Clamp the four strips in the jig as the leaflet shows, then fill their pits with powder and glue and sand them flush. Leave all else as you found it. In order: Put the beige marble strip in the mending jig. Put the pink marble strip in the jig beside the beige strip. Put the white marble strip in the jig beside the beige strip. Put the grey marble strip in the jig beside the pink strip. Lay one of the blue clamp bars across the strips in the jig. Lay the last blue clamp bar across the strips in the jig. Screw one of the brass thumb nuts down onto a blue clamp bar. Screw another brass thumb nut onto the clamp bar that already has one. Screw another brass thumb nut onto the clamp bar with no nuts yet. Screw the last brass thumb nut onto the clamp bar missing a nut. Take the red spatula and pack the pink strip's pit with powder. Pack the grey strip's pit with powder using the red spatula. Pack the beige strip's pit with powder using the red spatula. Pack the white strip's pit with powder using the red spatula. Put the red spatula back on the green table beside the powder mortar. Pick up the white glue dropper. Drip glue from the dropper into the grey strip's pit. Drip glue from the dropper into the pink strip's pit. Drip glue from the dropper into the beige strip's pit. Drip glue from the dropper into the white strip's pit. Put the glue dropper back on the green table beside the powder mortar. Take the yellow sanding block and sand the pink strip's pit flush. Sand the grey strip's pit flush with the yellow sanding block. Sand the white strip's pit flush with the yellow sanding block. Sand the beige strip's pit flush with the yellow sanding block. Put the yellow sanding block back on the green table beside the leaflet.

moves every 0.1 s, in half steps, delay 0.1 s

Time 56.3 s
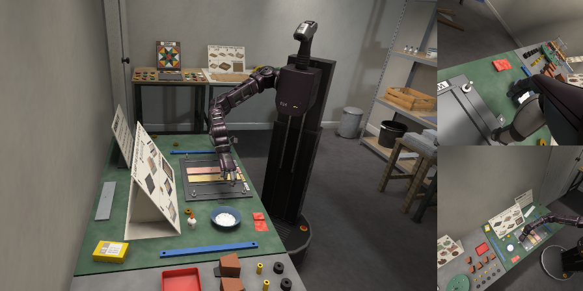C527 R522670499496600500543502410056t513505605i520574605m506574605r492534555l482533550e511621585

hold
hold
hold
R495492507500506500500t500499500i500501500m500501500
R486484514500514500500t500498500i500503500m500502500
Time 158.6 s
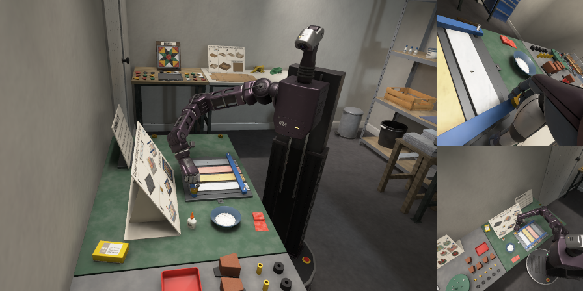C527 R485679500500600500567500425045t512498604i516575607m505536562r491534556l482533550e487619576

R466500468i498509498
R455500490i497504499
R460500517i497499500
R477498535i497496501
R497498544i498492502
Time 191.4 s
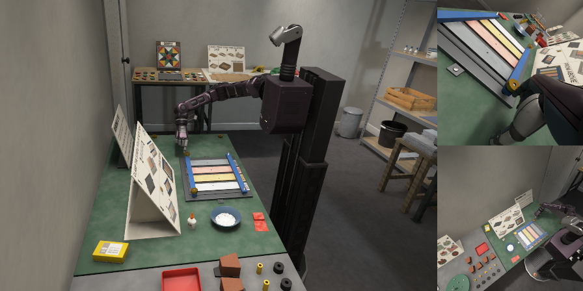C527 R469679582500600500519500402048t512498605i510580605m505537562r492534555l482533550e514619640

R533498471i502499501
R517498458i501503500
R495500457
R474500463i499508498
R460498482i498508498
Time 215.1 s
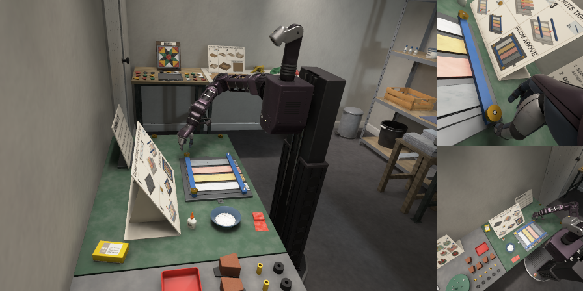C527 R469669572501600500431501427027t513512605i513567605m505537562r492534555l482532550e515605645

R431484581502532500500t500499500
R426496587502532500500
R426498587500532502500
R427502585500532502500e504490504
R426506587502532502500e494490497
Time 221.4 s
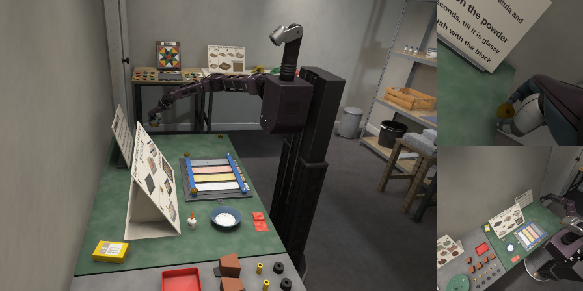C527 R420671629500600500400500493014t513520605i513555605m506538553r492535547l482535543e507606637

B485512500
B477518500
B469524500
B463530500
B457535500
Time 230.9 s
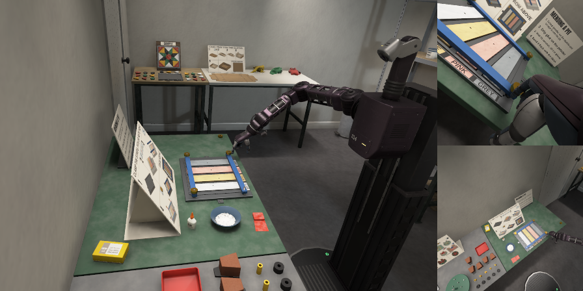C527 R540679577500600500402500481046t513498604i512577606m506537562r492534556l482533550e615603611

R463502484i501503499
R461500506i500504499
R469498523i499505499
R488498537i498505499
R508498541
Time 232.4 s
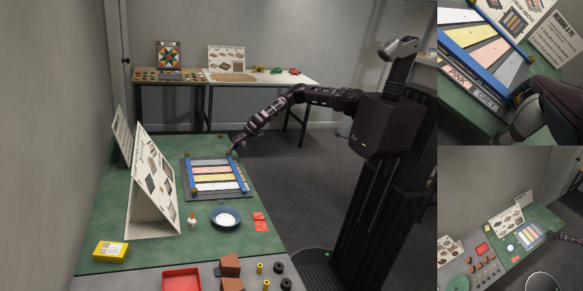C527 R535679576500600500402500480046t513498604i514576606m506537562r492534556l482533550e611605608

R486500537i498507499
R508500543
R531500533i497499500
R545498517i498496501
R547498495i499492502
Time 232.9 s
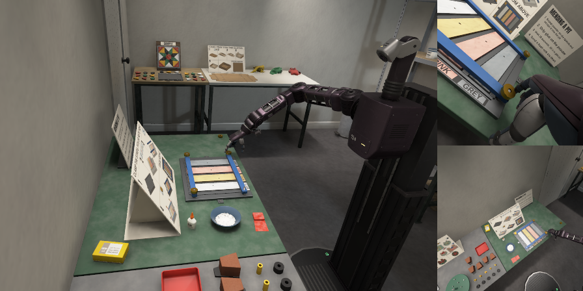C527 R535680583500600500402500481052t513498604i511589603m506537562r492534556l482533550e612603609

R539498474i502489503
R520500458i504490502
R499500452i504495501
R475500465i502500500
R461500484i500503500
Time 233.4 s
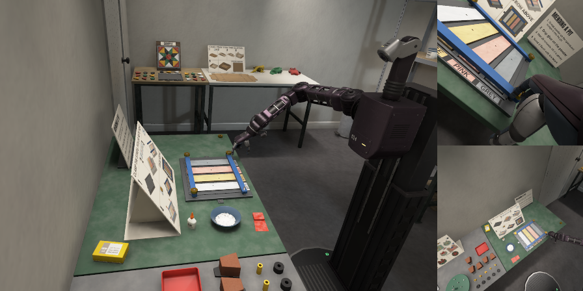C527 R540679576500600500402500481046t513498604i513577606m506537562r492534556l482533550e615603611

R461500506
R470500521i499504499
R482500520i499504499
Ri498502499
Ri498500500
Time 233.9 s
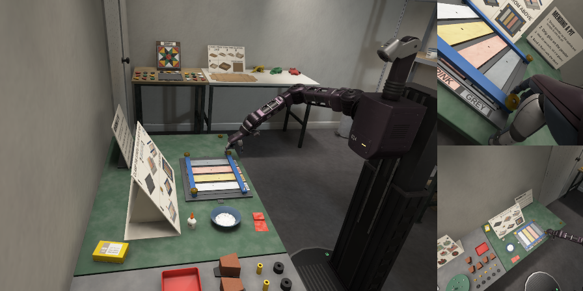C527 R532680578500600500402500480049t513498604i513582605m506537562r492534556l482533550e609605607

Ri499499500
hold
Ri500498501
Ri500497501
R504500500
Ri500496500
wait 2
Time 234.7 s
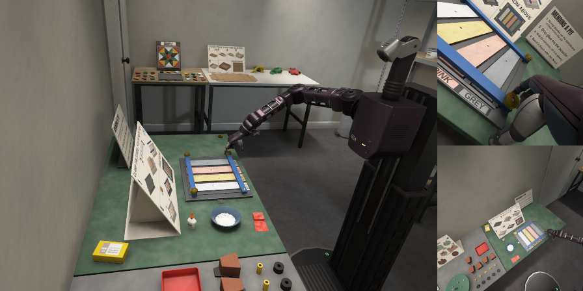C527 R532680579500600500402500480049t513498604i512583605m506537562r492534556l482533550e610605607

Ri500495501
hold
R505496509
R512494523
R525494531i500494501
R540496526i500492502
R548498505i501490502
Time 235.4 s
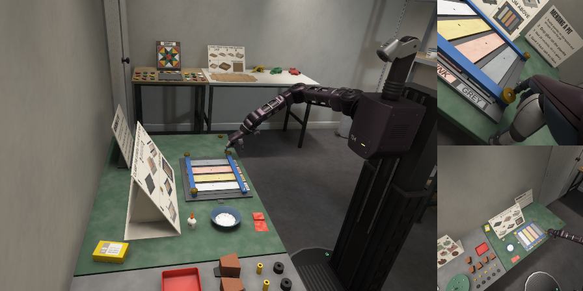C527 R534679583500600500402500481050t513498604i511585604m506537562r492534556l482533550e614603610

R544498480i502490502
R526498464i502497501
R504500458i500503500
R484502464i500505499
R466500476
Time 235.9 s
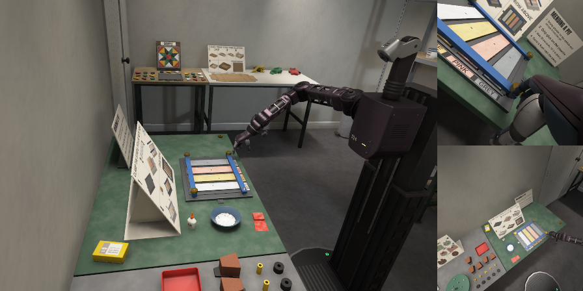C527 R541679579500600500402500481046t513498604i513577606m506537562r492534556l482533550e616603611

R460498494
R462498514i499505499e473496485
R475498532i498507499e490496495
R493498546i497507499e506494505
R520500542
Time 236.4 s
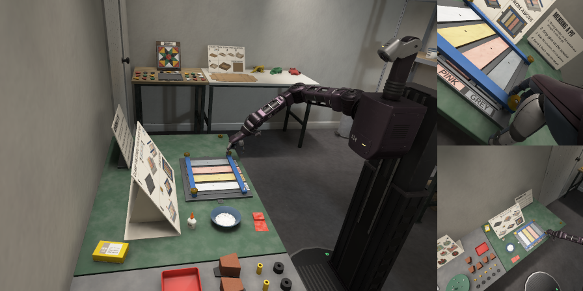C527 R533679578500600500402500480049t513498604i515582605m506537562r492534556l482533550e610604607

R537500528i496497500
R546500505i497493501
R544500482i500490502
R530498467i503490503
R509500455i503492502
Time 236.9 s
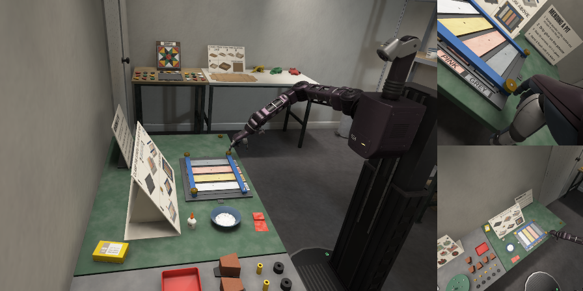C527 R541679582500600501402500481049t513498604i509582604m506537562r492534556l482533550e616602611

R484500460i502498501
R466502474i501501500
R460500496i501503500
R462498516i500507499
R477498532
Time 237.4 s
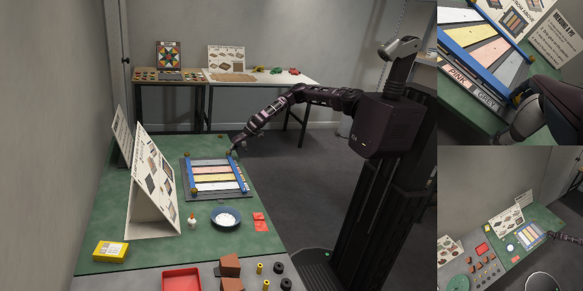C527 R536680575500600500402500480045t513498604i514575606m506537562r492534556l482533550e611604608

R495498544i498507498
R516500544i495508498
R534500538i492504498
R542500524i489499499
R542500506i486491501
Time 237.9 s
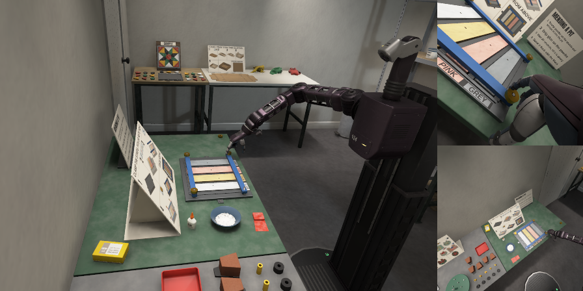C527 R537679580500600500403500478054t513498604i523593602m506537562r492534556l482533550e614603610

R530504483i489483504
R510506465i496481505
R488508463i501481505
R472510463i502480505
R467512473i502483503
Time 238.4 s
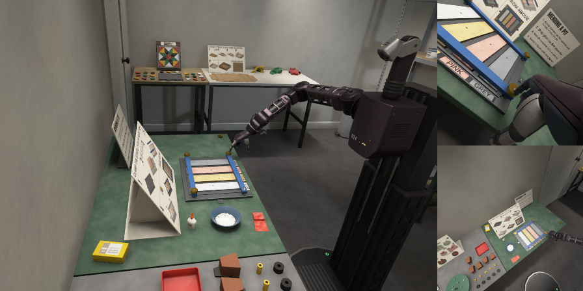C527 R539678580498600501401498483051t513498604i508587603m506537562r492534556l482533550e615603611

R467518487i502488502e468506481
R469520493i502495500
R469522489i501504500
R469522485i500512500
R470520481i500521501
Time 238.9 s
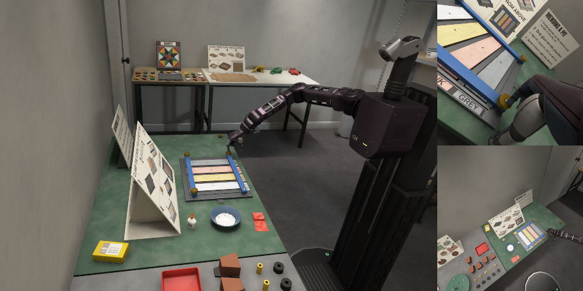C527 R530677580498600501402498482035t513498604i513555604m506537562r492534556l482533550e608604606

R476518479i499531501
R484518480i499539500
Rt500505500i500496500
R502502500i501496500
Rt500505500i501495500
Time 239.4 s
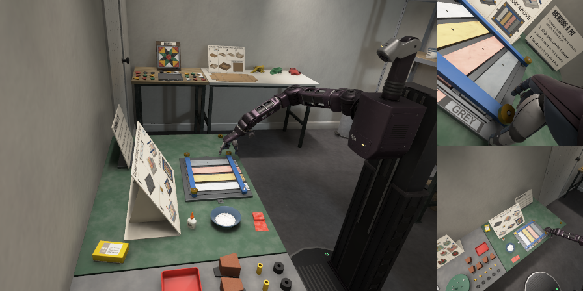C527 R526680577500600500402500481042t513501604i512573606m506537562r492534556l482533550e605606604

Rt500505500i501500499
Rt499505500i500497500
Ri500495500
Rt500504500i500495500
Rt500504500
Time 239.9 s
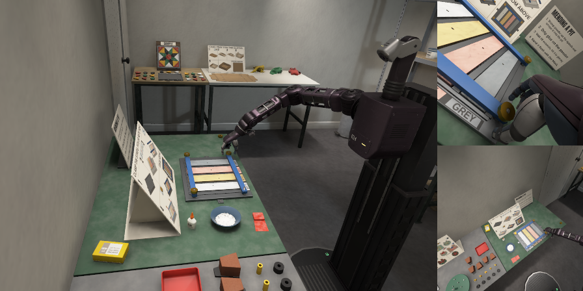C527 R526680578500600500402500481033t512507604i513569605m506537562r492534556l482533550e605606604

Rt500504500i500495500
Rt500504500i500495500
Rt500504500i500495500
Rt500504500i500495500
Rt500504500i500495500
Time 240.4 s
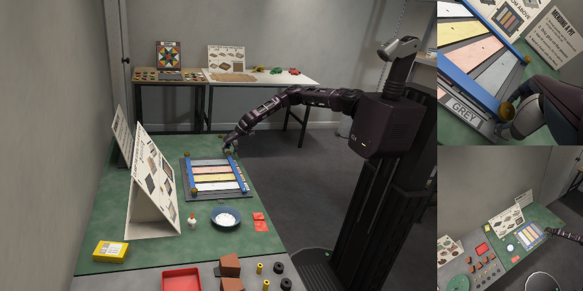C527 R526680578500600500402500481024t513513604i513562605m506537562r492534556l482533550e605606604

Rt500504500i500495500
Rt500504500i500499500
Rt500504500
Rt500505500
Rt500505500
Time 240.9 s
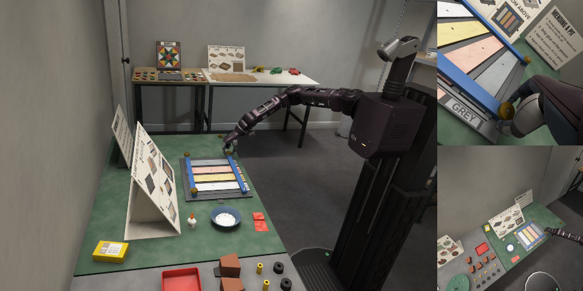C527 R526680578500600500402500481017t513519605i513560606m506537562r492534556l482533550e605606604

Rt500505500
Rt501507498i501491498l500500499
Rt502521493i503477492m500500498r500500498l500500498
Rt504532485i506466484m500500497
Rt504535483i506464482r500500497l501500498
Rt505535483m500500497l501500498
Rr500500498
Rm500500497r500500498l500500498
Rr500500498l500500498
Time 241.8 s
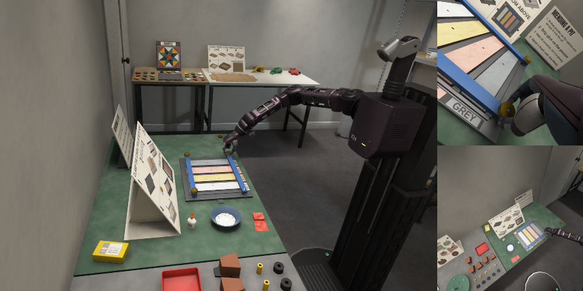C527 R526680578500600500402500480011t512523604i513557605m506537558r492533552l483533547e605606604

hold
Rt506534483m500500498r500500498l500500498
R502498498500506500500
R502500496500532500500
R502500496500562498500m500501498r500501498l500501499
R500498498500584500500
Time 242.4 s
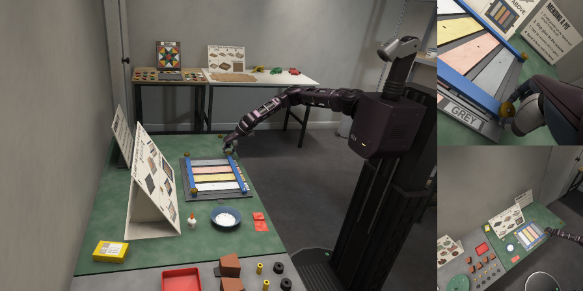C527 R527680577500600500400500495011t509524604i514557605m506537554r492533549l482533544e605606604

R500498500502594500500
R502498502502598500500t513534483r499501499l500501499
R502498502502600500500t516534483
R504498502502582500500
R506498503502556500500t520535483i503467482r500501500l500501500e473508469
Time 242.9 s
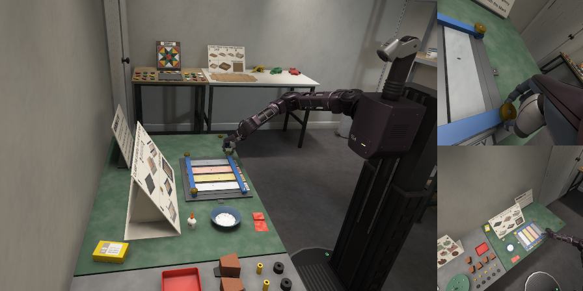C527 R526680577500600500427500569010t501524603i517555605m506538553r491535547l482534543e599612597

R506498501500478500500t522535482
R508498505
hold
Rt509534482i504468483
Rt495523488
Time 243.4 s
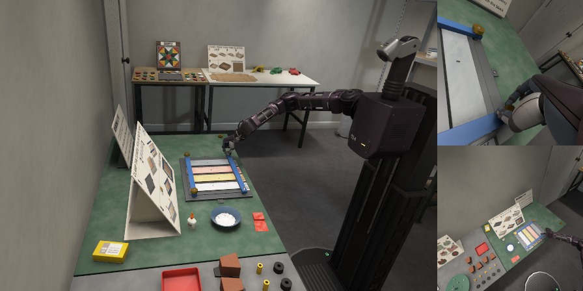C527 R524680577499600500424499565000t523545595i515550604m506538553r492535547l482535543e598612596

R520494500t495502500i504477487
R526492503t493488508i501491496m500500503r500500502l500500502
R527492507t492469512i499509501m500499507r500499503l501497504
Rt493465512i498515501m499500507r500499505l501498506
R519496506500484498500t493465510i498514501m499500505
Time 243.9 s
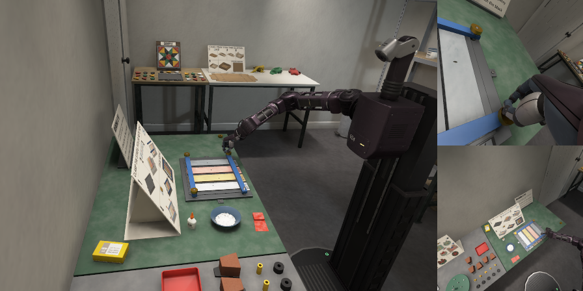C527 R527678579499600500425499566000t518538598i513558604m506537559r492535551l482533547e600611598

R506506499500452498500t495467506i499511501m500500504l500500503
R500512498500426496500t496470502i500503500r500500502
R504514496500414496500t493469501l500500501
R502502496498412500500t497492500i500498500r500500502
R504498496498412502500t499508500
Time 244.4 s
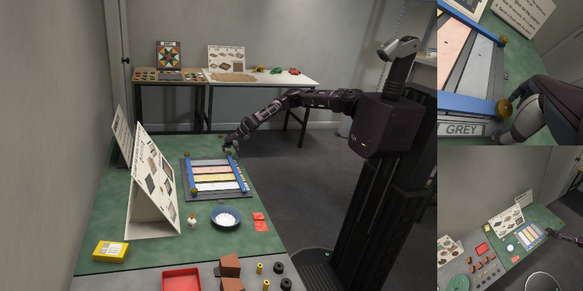C527 R527679579501600500402501521039t512501604i512566605m505537563r492534554l482533550e604609603

R502496498500428502500t501505501i500495500r500499501e505478509
R498496500500460504500t501505500
Rt501504500i500499500
R502502498i500502500
Rt500505500i500502500
